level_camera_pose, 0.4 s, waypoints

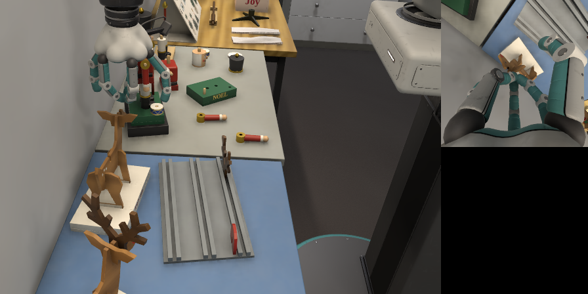R -160 424 777, -1 100 1, -17 1 -99, 0, tips 0 -3 143, 70 -23 147, 6 6 143, -6 7 143, -70 -23 147. Base. Camera 637, 3 57 82, 100 -6 0
R460606444499600501483501401000t500500500i500500500m500500500r500500500l500500500 B500500500

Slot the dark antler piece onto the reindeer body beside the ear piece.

R484612447499600501434500425000t500511492m492491492r508491492
